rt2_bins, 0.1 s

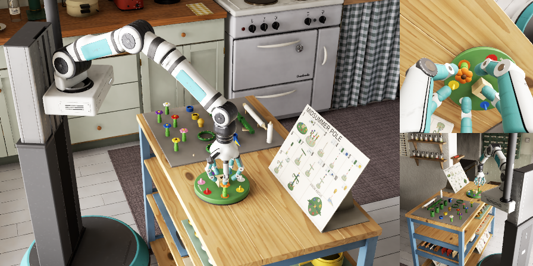R 665 -288 913, 0 0 -100, -17 99 0, 53, tips 0 -34 147, 33 -11 146, 21 28 146, -20 28 146, -33 -11 146. Base. Camera 740 -1981 2073, -8 86 -50, 100 9 -1

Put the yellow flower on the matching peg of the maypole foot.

0 117 141 128 128 128 124 170 128 128 128 128 128 128 128 128 128 128 128 128 128 128 128 128 128 128
